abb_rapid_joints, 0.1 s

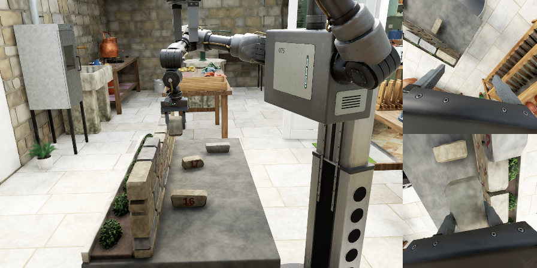R joints 106 55 -118 119 -74 2 -98, 434 -383 280, -2 -2 -100, 94 -34 -1, 56. L joints 146 -5 -142 61 -84 73 130, 544 139 672, 0 0 -100, 0 100 0, 110. Torso joints 815. Base. Camera 802 936 702, -32 -89 -32, -94 35 -3
T_ROB_R: MoveAbsJ [106.4,55.2,-118.1,119.0,-74.2,1.5,-98.5], vmax, fine, tool0;
T_ROB_R: g_MoveTo 55.9;
T_ROB_L: MoveAbsJ [146.2,-4.7,-142.4,61.4,-84.4,73.3,130.3], vmax, fine, tool0;
T_ROB_L: g_MoveTo 110.0;
Set_torso [815.4];
Set_base [0.0,0.0,0.0];

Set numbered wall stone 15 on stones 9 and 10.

T_ROB_R: MoveAbsJ [109.7,52.6,-120.3,106.8,-74.0,6.7,-107.9], vmax, fine, tool0;
T_ROB_R: g_MoveTo 43.9;
T_ROB_L: MoveAbsJ [146.2,-4.2,-141.6,61.8,-84.7,72.6,130.6], vmax, fine, tool0;
